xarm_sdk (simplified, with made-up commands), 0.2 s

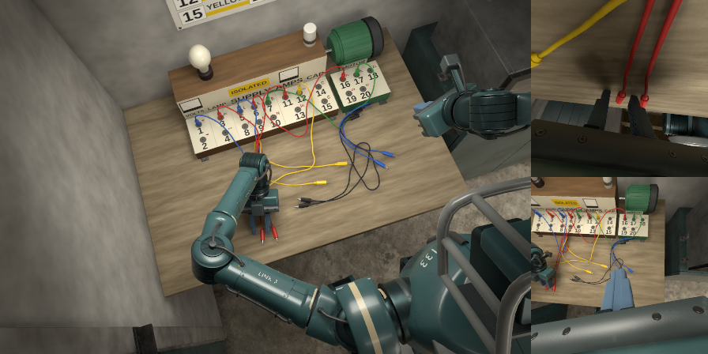R 400 -41 1260, 53 8 -84, 26 -96 7, 0. L 355 349 879, -62 17 -76, -27 -96 0, 28. Base. Camera 80 329 2051, 34 -3 -94, -30 -95 -8
right.set_servo_cartesian([400.2, -40.9, 1260.2, 175.0, -32.4, 17.9])
right.set_gripper_position(0)
left.set_servo_cartesian([355.4, 349.2, 879.1, 179.7, 40.2, -16.0])
left.set_gripper_position(216)
base.move(0.0, 0.0, 0.0)

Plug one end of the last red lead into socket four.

right.set_servo_cartesian([400.2, -41.1, 1260.1, 175.0, -32.3, 17.8])
right.set_gripper_position(2)
left.set_servo_cartesian([354.4, 349.6, 874.5, 179.7, 40.1, -15.9])
base.move(0.1, 0.0, 0.0)
